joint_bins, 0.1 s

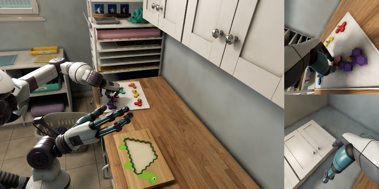R joints 75 26 4 141 13 -65 95, 666 -254 411, 78 60 19, 49 -77 42, 119, tips 21 -14 152, 30 130 154, 6 130 155. L joints 119 68 -76 124 44 -104 55, 682 417 39, -6 44 -89, -95 -29 -8, 8, tips 21 -38 153, 23 -79 155, 8 -55 93. Torso joints 292. Camera 653 -773 803, 17 83 -53, 98 -17 5

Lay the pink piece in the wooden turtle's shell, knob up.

128 128 128 128 128 128 128 255 128 128 128 128 128 128 128 128 128 128 128 128 128 128 128 128 1 128 128 128 128 129 128 128 128 128 128
